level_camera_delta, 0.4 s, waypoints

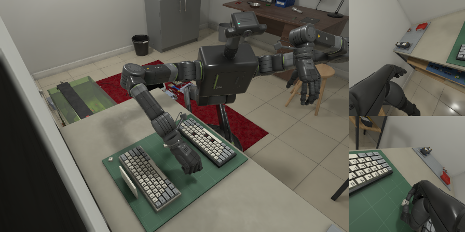R 47 715 512, -1 100 0, 82 1 -57, 4, tips 18 32 107, 18 59 108, 7 44 69, -10 40 62, -21 40 56. L 481 511 724, 0 100 0, -13 0 99, 96, tips 15 12 123, 21 -106 124, 4 -106 125, -13 -107 122, -28 -104 102. Base. Camera 754, -1 65 76, 100 2 0

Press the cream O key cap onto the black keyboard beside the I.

R509495555500559500497t500502499i501496498m500500500r500500499l501500500 L500500500500500500500 B500500500
